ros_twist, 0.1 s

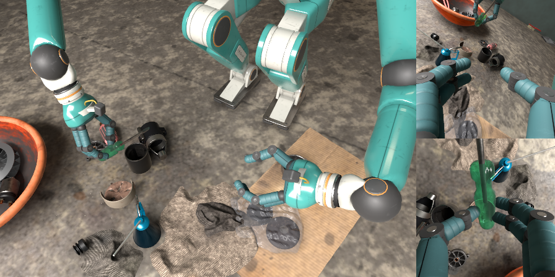R 576 -161 229, 8 41 -91, 98 12 14, 17, tips 0 -16 144, 12 19 146, -12 16 145. L 501 187 297, 6 -94 -34, -90 -20 39, 40, tips 0 29 145, 12 -28 146, -12 -28 146. Camera 828 325 846, -51 -36 -78, -54 84 -4

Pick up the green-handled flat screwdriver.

right_twist: {linear: {x: -0.065, y: 0.137, z: 0.043}, angular: {x: 0.64, y: 0.41, z: -1.04}}
right_gripper: {position: 0.002}
right_thumb: {thumb_x: 0.000, thumb_y: 0.000, thumb_z: 0.000}
right_index: {index_x: 0.000, index_y: 0.000, index_z: 0.000}
right_middle: {middle_x: 0.000, middle_y: 0.000, middle_z: 0.000}
left_twist: {linear: {x: 0.054, y: -0.107, z: 0.064}, angular: {x: -0.15, y: 0.28, z: -0.08}}
left_gripper: {position: 0.042}
left_thumb: {thumb_x: 0.000, thumb_y: 0.000, thumb_z: 0.000}
left_index: {index_x: 0.000, index_y: 0.000, index_z: 0.000}
left_middle: {middle_x: 0.000, middle_y: 0.000, middle_z: 0.000}
